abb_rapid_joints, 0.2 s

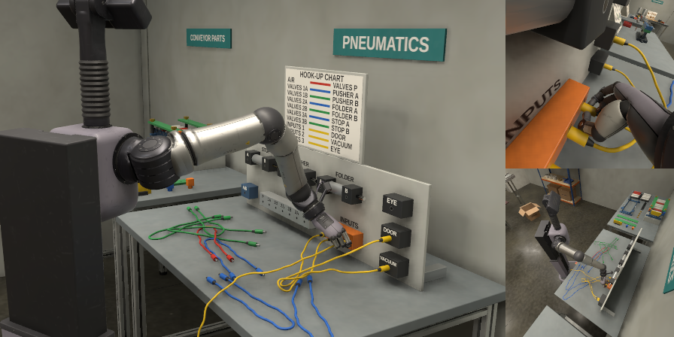R joints 114 36 13 81 80 55 3, 543 -434 904, 52 -20 -83, -52 -85 -12, 3, tips 14 29 89, 14 54 93, 5 36 58, -8 33 52. Torso joints 826. Base. Camera -937 -1003 1488, 84 49 -23, 51 -86 1
MoveAbsJ [114.0,36.0,13.3,80.7,80.2,55.1,2.6], vmax, fine, tool0;
g_MoveTo 3.5;
Set_thumb [13.6,29.1,89.4];
Set_index [14.4,54.1,92.6];
Set_middle [5.4,36.3,57.8];
Set_ring [-8.2,33.4,52.1];
Set_torso [825.6];
Set_base [0.0,0.0,0.0];

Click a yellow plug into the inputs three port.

MoveAbsJ [115.1,36.3,12.6,82.8,79.1,55.1,3.8], vmax, fine, tool0;
g_MoveTo 11.8;
Set_thumb [15.6,21.5,91.0];
Set_index [14.7,55.6,91.7];
Set_middle [5.4,36.6,62.6];
Set_ring [-8.2,34.0,57.5];
Set_base [-0.1,0.0,0.0];
